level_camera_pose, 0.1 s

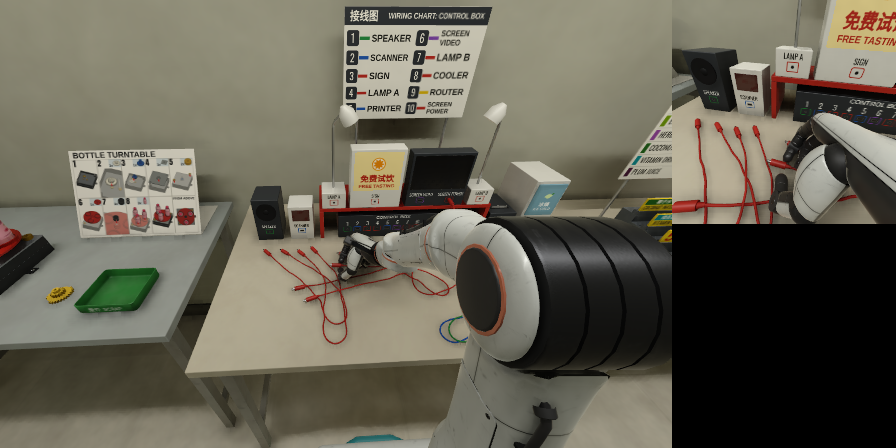R 12 619 586, -51 86 4, 8 0 100, 11, tips 25 44 155, 25 90 157, 9 62 105, -14 57 94, -30 55 85. Base. Head -3 37. Camera 622, 0 60 80, 100 0 0
R503655396449586504508500600011t500500500i500500500m500500500r500500500l500500500 B500500500 E500500

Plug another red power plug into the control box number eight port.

R503656396449586504508500600011
